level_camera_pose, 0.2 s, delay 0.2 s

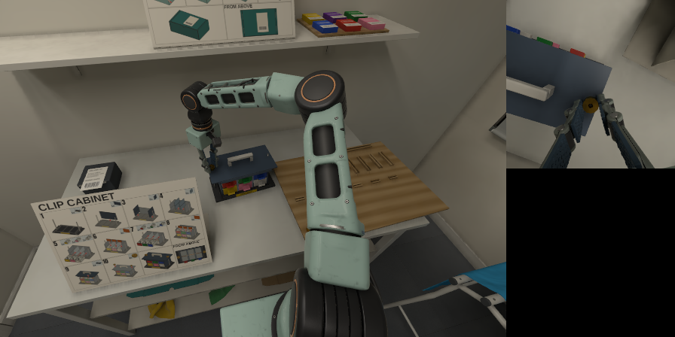R -159 592 565, 0 100 0, -59 0 -80, 25. Base. Head -12 47. Camera 740, 0 73 68, 100 0 0
R460648391500600500441500420025 B500500500 E500500

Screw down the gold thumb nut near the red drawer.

R460647392500600500426500433020
